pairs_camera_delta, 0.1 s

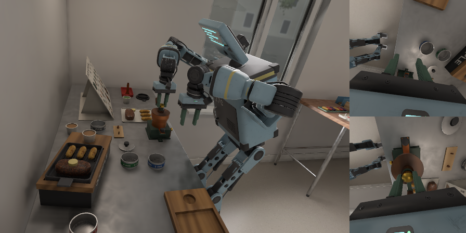R -68 -63 1182, -17 89 43, -90 4 -44, 27. L 58 24 947, -17 89 42, -94 -1 -35, 46. Base. Camera 637, 16 -89 -43

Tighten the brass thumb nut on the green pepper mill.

R: position x=+0 y=-1 z=+0 rotation rx=-0.4 ry=-0.2 rz=+0.4 grip=-27 | L: position x=+0 y=+0 z=+0 | base forward=+0 left=+0 turn_left=+0.0
